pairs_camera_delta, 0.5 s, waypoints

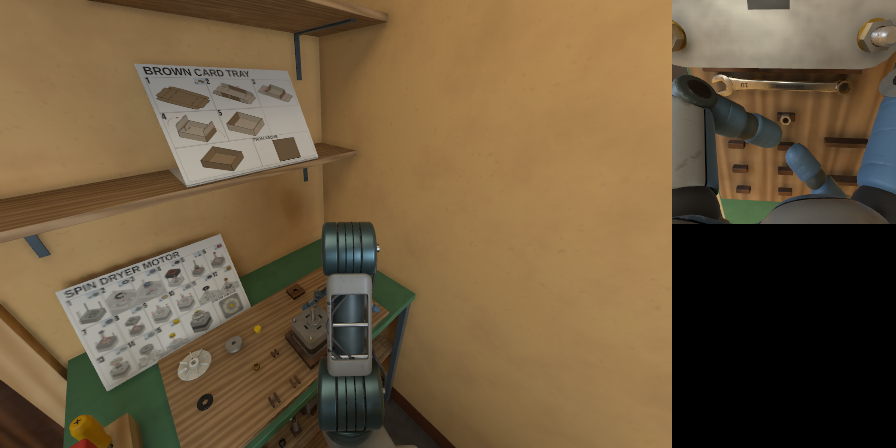R 16 305 828, 0 90 43, 4 -43 90, 12, tips 0 -16 128, 124 0 139, 0 16 128, -124 0 138. Base. Camera 728, 0 -87 -50

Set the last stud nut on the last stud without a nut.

position x=+0 y=+30 z=+17 rotation rx=+0.1 ry=+0.0 rz=+0.0 grip=-1 index index_x=+0 index_y=+0 index_z=+0 middle middle_x=+0 middle_y=+0 middle_z=+0 ring ring_x=+0 ring_y=+0 ring_z=+0 | base forward=+0 left=+0 turn_left=+0.0
